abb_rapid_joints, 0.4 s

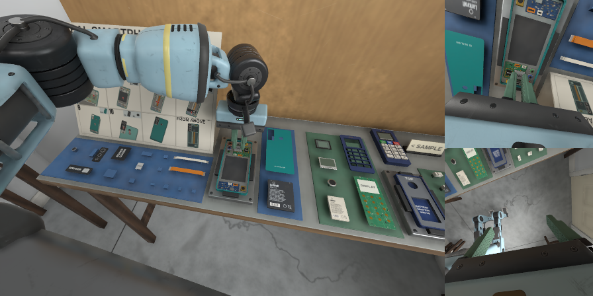R joints 63 131 -5 124 136 -93 22, 286 -408 286, 0 0 -100, 0 -100 0, 110. L joints 130 20 -102 87 -81 81 72, 547 70 37, -1 -1 -100, -11 99 -1, 11. Torso joints 323. Base. Head 16 50. Camera 215 21 416, 62 18 -77, 28 -96 0
T_ROB_R: MoveAbsJ [62.7,131.1,-4.5,123.8,136.3,-93.1,22.2], vmax, fine, tool0;
T_ROB_R: g_MoveTo 110.0;
T_ROB_L: MoveAbsJ [130.4,19.9,-102.2,87.5,-81.4,80.7,72.3], vmax, fine, tool0;
T_ROB_L: g_MoveTo 10.9;
Set_torso [323.0];
Set_base [0.0,0.0,0.0];
Set_head [16.0,50.0];

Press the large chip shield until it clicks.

T_ROB_L: MoveAbsJ [129.6,19.8,-102.6,87.3,-82.1,80.0,72.3], vmax, fine, tool0;
T_ROB_L: g_MoveTo 0.4;
